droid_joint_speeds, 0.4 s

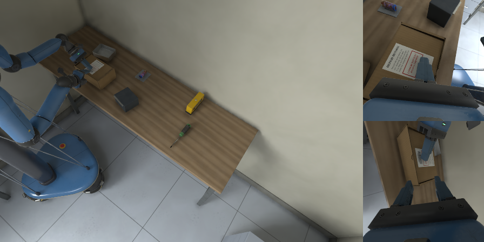R joints -34 -12 111 6 -46 98, 452 52 179, 62 50 -61, 62 16 77, 56. L joints 14 6 84 45 -82 98, 527 165 112, 29 -64 -71, -91 -41 0, 0. Torso joints 800. Base. Camera 217 -969 1251, 40 33 -86, 75 -65 10

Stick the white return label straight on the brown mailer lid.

[0.00, 0.00, 0.00, 0.00, 0.00, 0.00, 0.40, 0.00, -0.01, 0.00, 0.00, 0.00, -0.01, 1.00, 0.000, -0.001, 0.000, 0.000]
